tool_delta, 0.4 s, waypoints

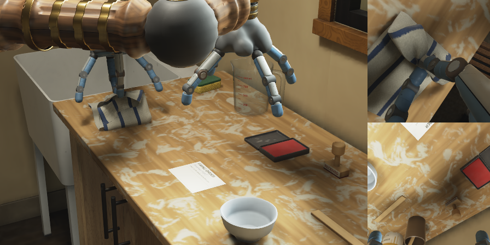R 124 518 1274, 0 100 0, 89 0 47, 195, tips 0 -136 159, 138 0 162, 0 138 162, -138 0 162. L -185 642 1605, 14 91 -40, 31 -42 -85, 0, tips 0 3 178, 115 0 177, 0 -17 177, -115 0 177. Camera 1635, 0 42 91, 100 1 0

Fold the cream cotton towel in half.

R500500500499500500500t500500501i500500500m500501500r500500500 L502410504475500500499t500487491i501500500m500517490r499500500
